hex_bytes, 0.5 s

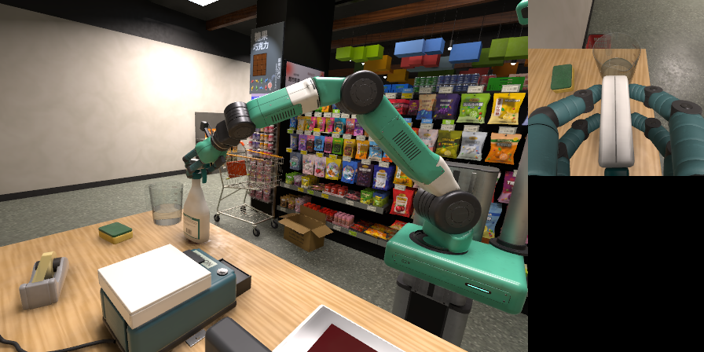R -210 180 812, -59 64 49, 64 0 77, 19, tips 18 -18 146, 18 18 145, -18 22 147, -18 -22 147. Camera 416, 1 23 97, 100 -4 0

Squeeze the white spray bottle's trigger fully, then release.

8017F67FF80080080053C80060E81B8009F28208009D281180062C811
